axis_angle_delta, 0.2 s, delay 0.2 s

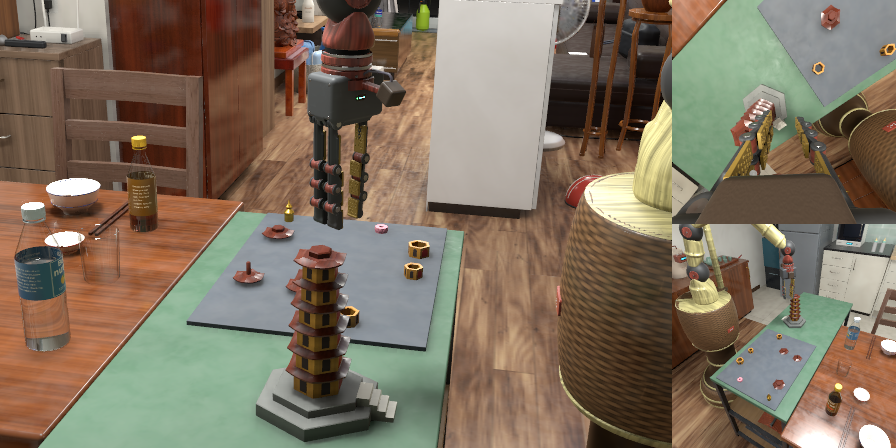R 519 259 259, 0 1 -100, -57 -82 -1, 38. Base. Camera 337 1301 649, 17 -92 -37, -98 -19 2

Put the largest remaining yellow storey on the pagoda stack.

position: -1.5 -9.3 -3.0; rotation: -0.06 0.06 -1.00 9.7; gripper: 5.3
base: 0.0 0.0 0.0
